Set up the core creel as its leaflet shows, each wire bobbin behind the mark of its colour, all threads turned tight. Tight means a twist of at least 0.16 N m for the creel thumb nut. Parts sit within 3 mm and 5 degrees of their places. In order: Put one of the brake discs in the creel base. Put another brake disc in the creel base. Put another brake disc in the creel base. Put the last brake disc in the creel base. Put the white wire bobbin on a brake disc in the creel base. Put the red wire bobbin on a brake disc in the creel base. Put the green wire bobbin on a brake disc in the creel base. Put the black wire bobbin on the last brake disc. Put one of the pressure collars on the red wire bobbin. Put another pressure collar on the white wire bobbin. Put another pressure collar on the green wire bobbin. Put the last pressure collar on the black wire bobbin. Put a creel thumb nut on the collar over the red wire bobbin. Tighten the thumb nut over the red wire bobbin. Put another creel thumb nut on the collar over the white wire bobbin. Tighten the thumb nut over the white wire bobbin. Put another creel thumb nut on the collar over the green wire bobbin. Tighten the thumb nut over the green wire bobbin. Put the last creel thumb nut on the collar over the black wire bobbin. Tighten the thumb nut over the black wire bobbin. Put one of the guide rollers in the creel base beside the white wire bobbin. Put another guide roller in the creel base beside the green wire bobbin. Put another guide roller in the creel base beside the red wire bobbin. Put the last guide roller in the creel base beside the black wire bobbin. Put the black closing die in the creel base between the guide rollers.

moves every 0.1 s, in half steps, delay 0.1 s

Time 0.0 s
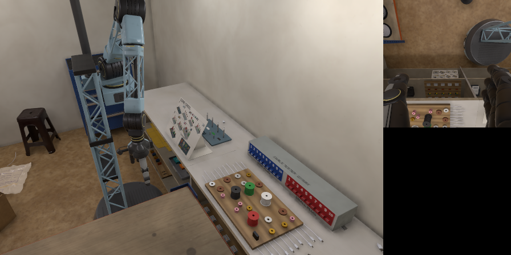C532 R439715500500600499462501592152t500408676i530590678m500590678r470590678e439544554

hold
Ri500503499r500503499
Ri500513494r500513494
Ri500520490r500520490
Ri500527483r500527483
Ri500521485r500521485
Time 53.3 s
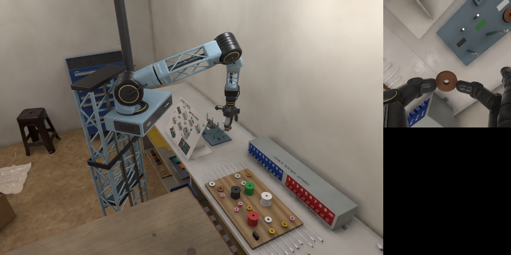C532 R561748650500600500535500594035t500468658i530611667m500527660r470610667e543594578

R455506626e482532593
R459512619501502499500e480536589
R465520606e479540581
R473532575e484544563
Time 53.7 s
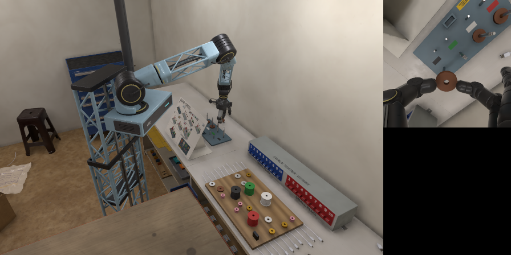C532 R553750676500600500537500593035t500468658i530611667m500527660r470610667e539602596

R483538546e490540542
R493534520
R497526503
R501514499
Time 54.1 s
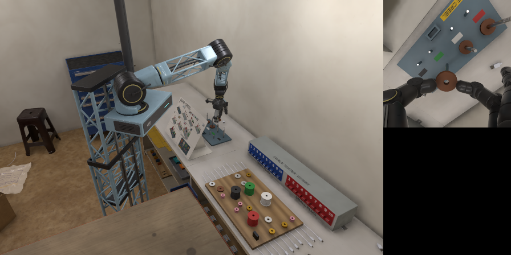C532 R550757685500600500537500593035t500468658i530611667m500527660r470610667e537609603

hold
hold
hold
R499506499
R500514500
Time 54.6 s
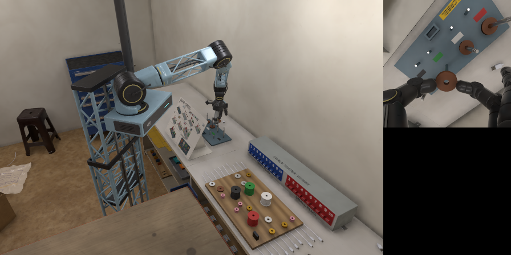C532 R550758685500600500537500593035t500468658i530611667m500527660r470610667e537609603

R500522500
R500526500
R499536499
R499548499
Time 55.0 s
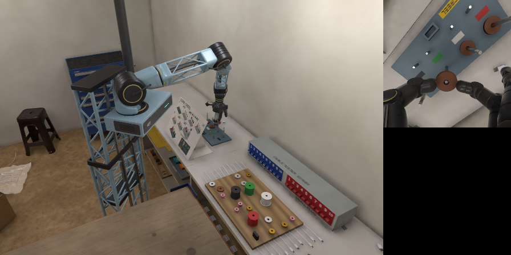C532 R550763685500600500537500593035t500468658i530611667m500527660r470610667e537614604

R499558499
R500560500t500502499m500497499e501550508
R499558499
R500550497
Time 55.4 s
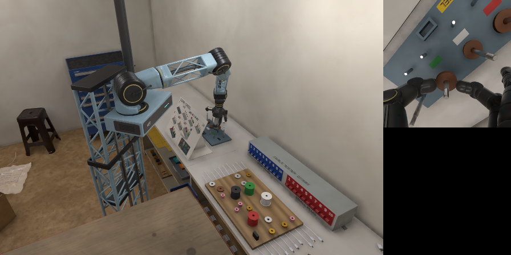C532 R550776685500600500537500593034t500469658i530611667m500526660r470610667e537624606

R500536500
R500520500
R501508499
Rm500497499
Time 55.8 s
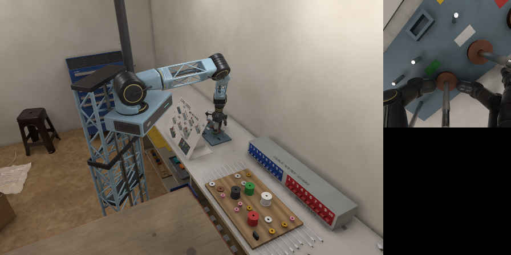C532 R550782685500600500537500593034t500469658i530611667m500526660r470610667e536628608

Rt500501500m500499500
Rt500499500m500501500
hold
Rt500498500m500502500
Rt500498500
Rt500496500i500503498m500504500r500503498
Ri500508494m500505500r500509494
Ri500510492r500509493
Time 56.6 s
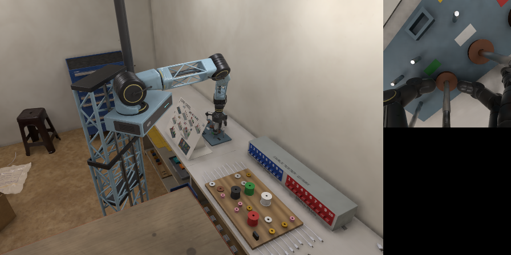C532 R550783685500600500537500593040t500466658i530612667m500530660r470612666e536628608

R500498500i500509493m500503500r500509494
R500490500t500498501i500506495m500503501r500507495
R500480500i500504497
R500456500
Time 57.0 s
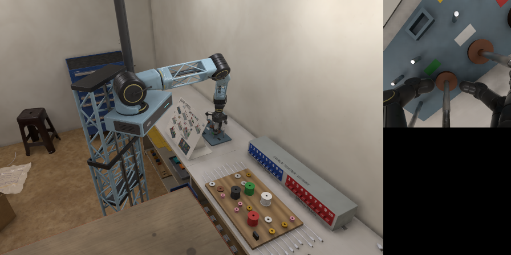C532 R550781685500600500537500593047t500464658i530623659m500534660r470624658e537626608

R499432499r500501499e506450484
R500410500
R500398500
R502402491
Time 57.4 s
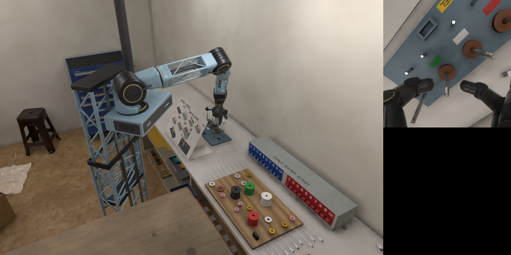C532 R550766685501600501537499593048t500463659i530624657m500535661r470624658e537612604

R506418476
R517434445e512442444
R527446415e519448424
R536458390499504501500e520448411
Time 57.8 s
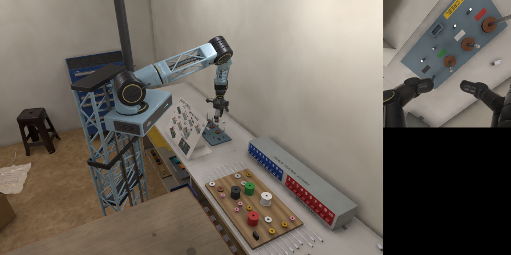C532 R552750677501600501537499593049t500463659i530624657m500535661r470623658e539598593

R538470376499508501500e517452405
R535478370499510501500
R532484368499512501500t500500499m500500499
R529486368499514501500
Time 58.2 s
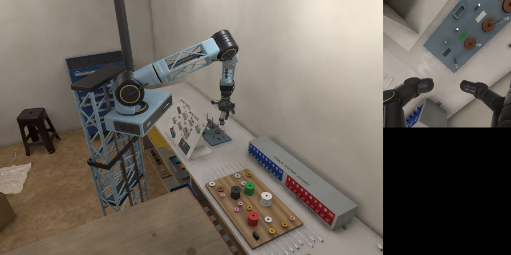C532 R560744652501600501542499591049t500463659i530624657m500535661r470623658e541587574

R523492365499514501500e503466409
R517496366499514501500e502472408
R513498365499514501500e496472411
R505502365499514501500e491470417
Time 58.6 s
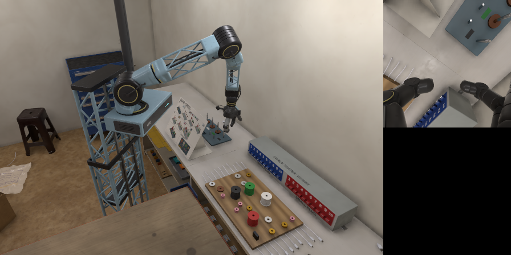C532 R564742623500600500551500586048t500463658i530624657m500535660r470623658e541580555

R493502366500512500500e488470423
R483506365500512500500e486470429
R476506367499514501500e482468433
R468510367499514501500e481474440
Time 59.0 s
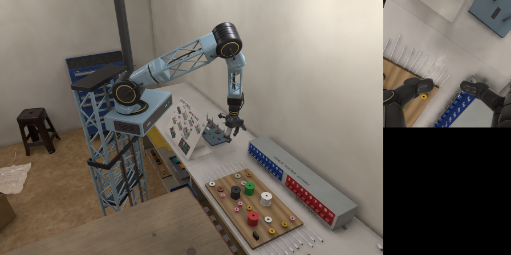C532 R563743595501600501559499581048t500463658i530624657m500535660r470623658e538574540

R462510371499514501500m500499500e480474447
R455512372499514501500e480476453
R453512373499514501500e482478460
R451516374500512500500e485484468
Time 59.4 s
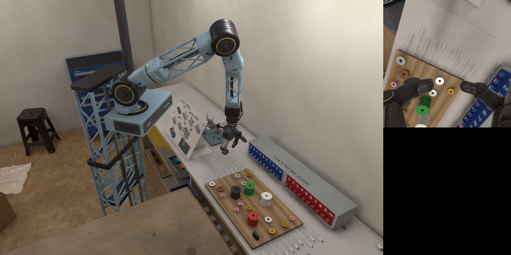C532 R555746568500600501567500574048t500463658i530624657m500534660r470623658e534568529

R451520377499510499500e490490478
R455528391497508500500e499506477
R463536412499506501500e503524452
R471542427499504501500e501540421
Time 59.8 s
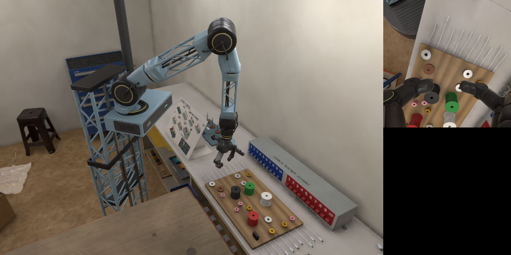C532 R545750544500600500572500570047t500463658i530624657m500534660r470623658e533569522

R475556438e502562401
R480574450e507586396
R488584471e512596414
R496582489e513594440
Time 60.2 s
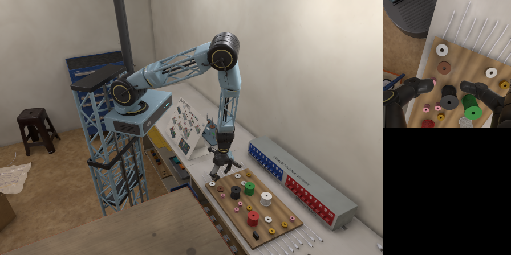C532 R540764531499600500573500569047t500463658i530624657m500534660r470623658e535585503

R500562500e510572461
R500540503e506548476
R500520500e500524482
Re498510490
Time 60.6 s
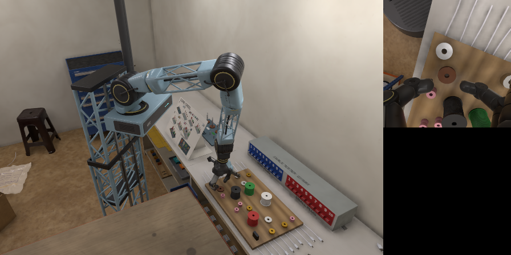C532 R540776531500600500573501569047t500463658i530624657m500534660r470623658e536596498

R500500500
hold
hold
R500504500
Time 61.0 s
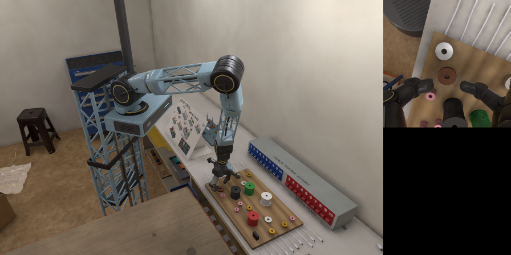C532 R540776531500600500573500569047t500463658i530624657m500534660r470623658e536596498

R500510500
R500518500
R501524501
R500524500
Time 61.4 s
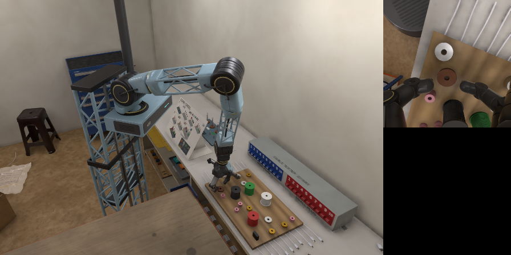C532 R540779531500600500573500569047t500463658i530624657m500534660r470623658e537600497

R500518500
hold
R500502500
hold
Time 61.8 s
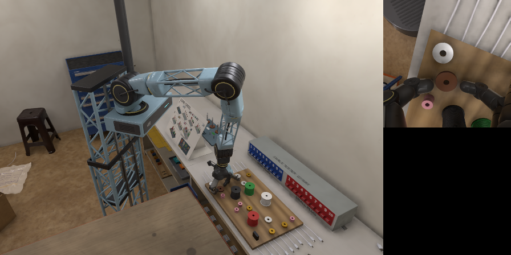C532 R540782531500600500573500569047t500463658i530624657m500534660r470623658e537603496

Rt500504500m500496500
Rm500495500
Rt500504500m500495500
Rt500504500m500495500
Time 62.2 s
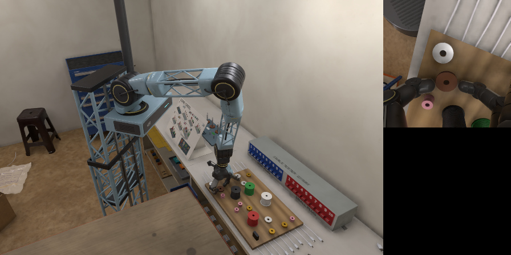C532 R540782531500600500573500569040t500467657i530624657m500530660r470623658e537603496

Rt500506500m500495500
Rm500495500
Rt500499500m500499500
Rt500500499i500497503m500497499r500499501
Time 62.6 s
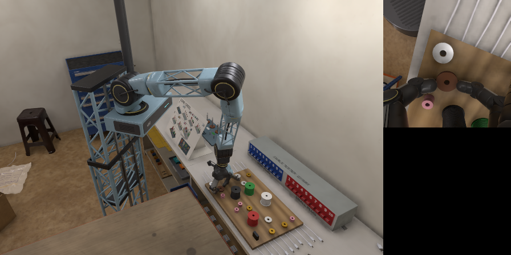C532 R540782531500600500573500569035t500469658i530624657m500527660r470623658e537603496

Ri500494505r500497503
Rt500502499m500497499r500496504
Ri500496504r500496504
Ri500495504m500497499
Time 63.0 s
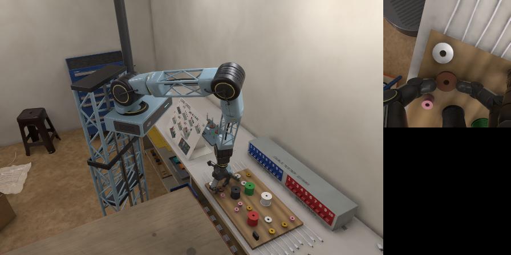C532 R540782531500600500573500569035t500468658i530619662m500526660r470619662e537603496

Ri500496503r500498502
R500494500i500499501r500497502
R500484500e499484507
R500462500e495458514
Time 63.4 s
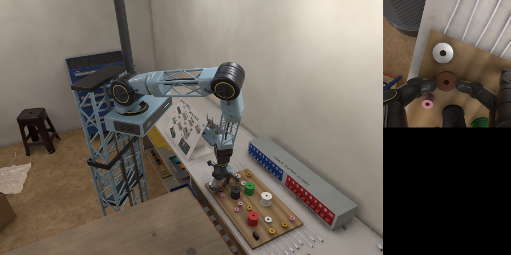C532 R540781531500600500573500569034t500468658i530615666m500526660r470615665e537601496

R500440500t500503499r500497502e492434525
R501418501e483412528
R502402504r500496502e468402512
R508400518e469400529
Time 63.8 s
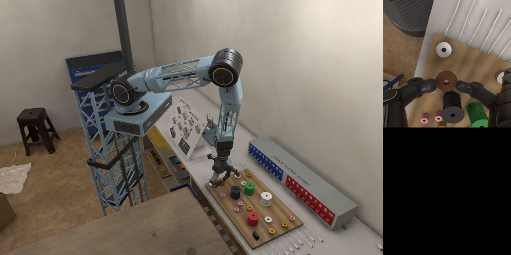C532 R541764531500600500573500569034t500469658i530616664m500526660r470612667e532585499

R519408539
R537430567
R551454596
R556476611e519498560
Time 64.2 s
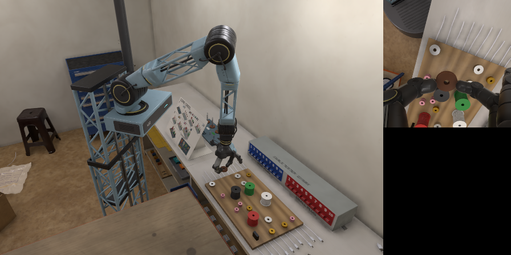C532 R547749544500600500573500569034t500469658i530616664m500526660r470610668e531570514

R555490621e526520549
R549498626e530528556
R541500632e531528568
R530500636e527526575
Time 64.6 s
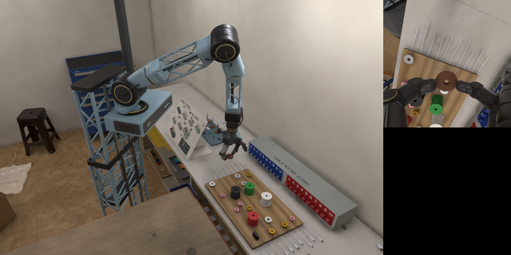C532 R558748570499600499573501569034t500469658i530616664m500526660r470610668e537575525

R520500635e525524581
R511500635e521524585
R506500639e518524585
R501500637e514524587
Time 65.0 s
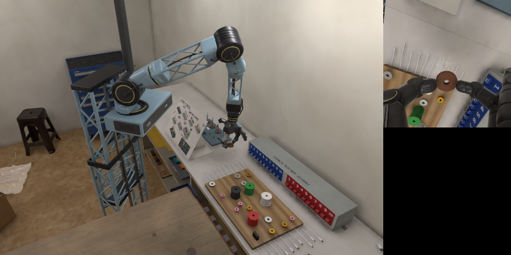C532 R561748599500600499573501569034t500469658i530616664m500526660r470610668e541580543

R498498638e511526590
R498500638e508528587
R497500636501498499500e505532588
R497500636e502534588
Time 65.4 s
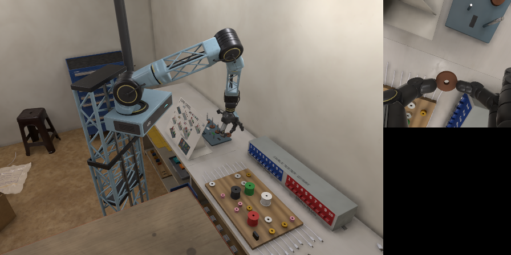C532 R560748628500600500573501569034t500469658i530616664m500526660r470610668e543587561

R496500638e498536589
R494506634e497542588
R495512624e495546584
R496524598e494548573
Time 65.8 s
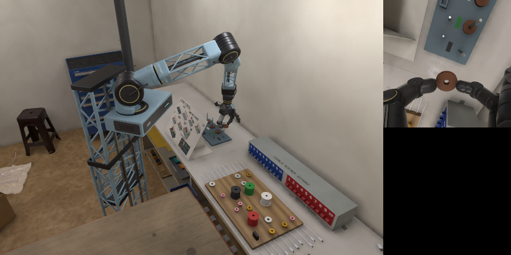C532 R559749656500600500572501569034t500469658i530616664m500526660r470610668e543596579

R495540565e496548555
R496544534e499542534
R501534511501500499500
R500520500
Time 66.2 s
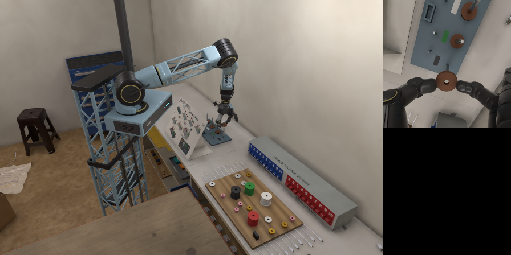C532 R558757666500600499572501569034t500469658i530616664m500526660r470610668e542605588

R501508499
hold
hold
hold
R501506499
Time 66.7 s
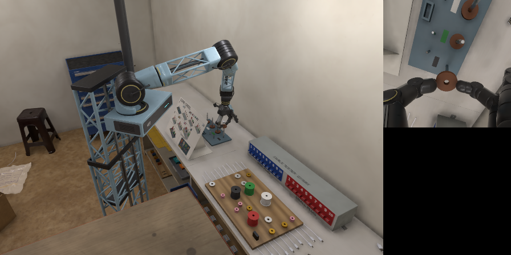C532 R559758666500600500572500569034t500469658i530616664m500526660r470610668e542605588

R503514497
R501522499
R500526500
R499534499
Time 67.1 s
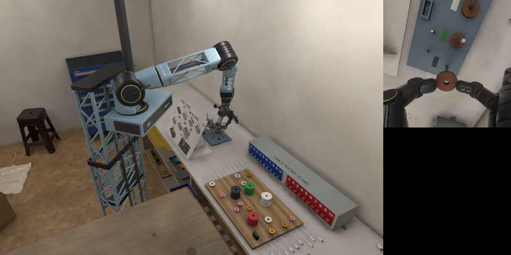C532 R559762666500600500572500569034t500469658i530616664m500526660r470610668e543608589

R499546499
R500556500e502544513
R500562500e504554511
R499560499
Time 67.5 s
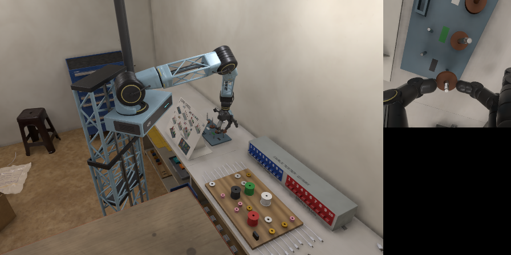C532 R559772666500600500572500569034t500469658i530616664m500527660r470610668e543618592

R499552499
R500536500
R499522499
hold
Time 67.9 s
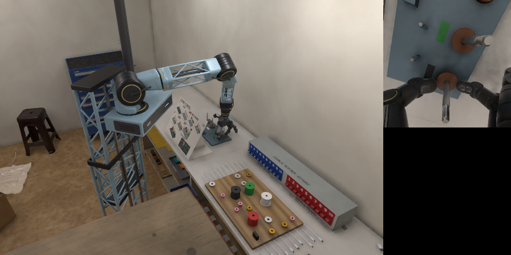C532 R559782666500600500572500569034t500469658i530616664m500527660r470610668e543624594

Rt500502499m500497499
R500500500t500501500m500499500
Rt500499500m500501500
R500500500500498500500
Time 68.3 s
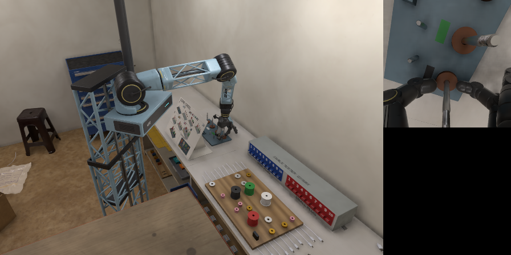C532 R559782666500600500572500569034t500469658i530616664m500527660r470610668e543624594

Rt500498500m500502500
Rt500498500i500501499m500503500r500502499
Rt500495500i500504496m500506500r500508495
Rt500496500i500506495r500510493
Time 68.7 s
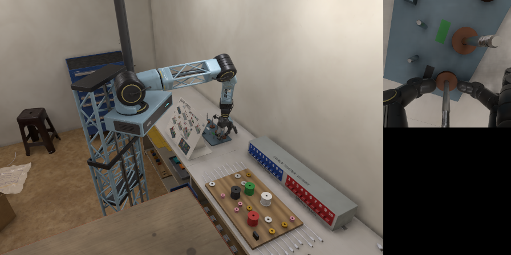C532 R559783666500600500571500570038t500467658i530616664m500529660r470612667e543624594

Ri500509493r500510493
Rm500502500r500507494
R500492500t500498501m500502501
R499482499r500502498
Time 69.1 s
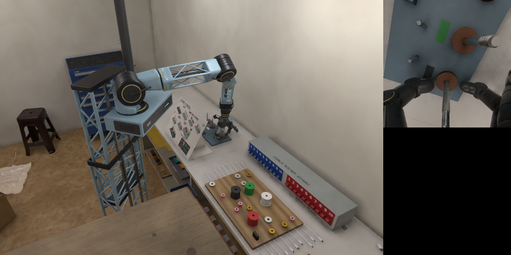C532 R559782666500600500572500570046t500464658i530622659m500534660r470623659e543624594

R501462499t500499501i500502498
R501442499r500501499
R500420500i500502498e501440477
R500404500i500503497e500430473
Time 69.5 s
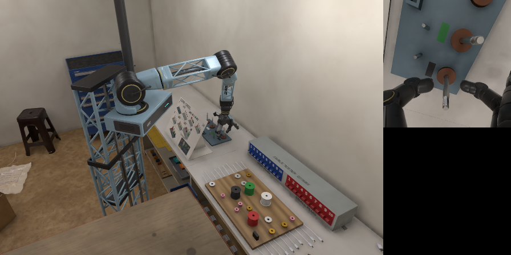C532 R559773666500600500572500570049t500463659i530622659m500535661r470624657e543614591

R501406496e498432472
R502418489e498440472
R507440468
R514458443
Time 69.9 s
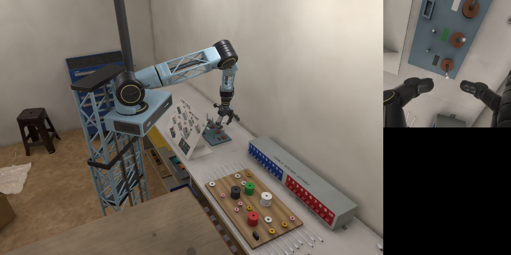C532 R559755664501600500572499570049t500463659i530622659m500535661r470624657e543601585

R517476427
R518486428
R514496443
R510500461e506498466
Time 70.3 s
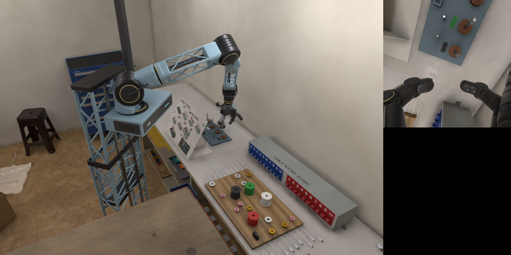C532 R563750650501600500572499570049t500463659i530622659m500535661r470624657e544594574

R503500481e504502480
R501500493
hold
hold
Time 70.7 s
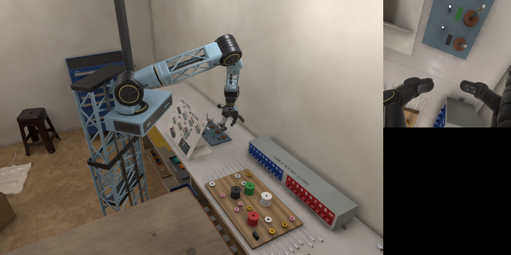C532 R564750646500600500572500570049t500463659i530622659m500535661r470624657e544595572

hold
Rt500496504i500501499m500504503r500498502
Rt500487512i500493506m500518513r500489509
Rt500463519i500484512m500538518r500477517
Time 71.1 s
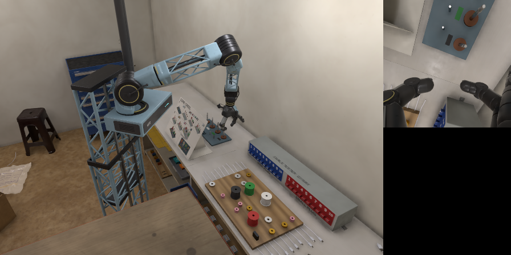C532 R564750646500600500572500570053t500461661i530621660m500537663r470623658e544595572

Rt500454514i500475515m500547512r500471518
Rt500465506m500530504r500476513
Rt500481499i500485507
Rt500489497i500492503m500507499r500495502
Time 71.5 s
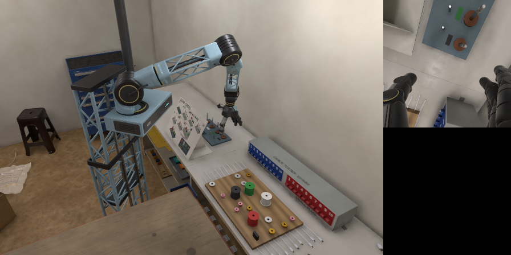C532 R564750646500600500572500570146t500415678i530597676m500585679r470593677e544595572

hold
Rt500497499i500497501m500501499r500499500
R501498493t500503500i500495500m500494500r500495500
R503496484t500508500i500492500m500491500r500492500
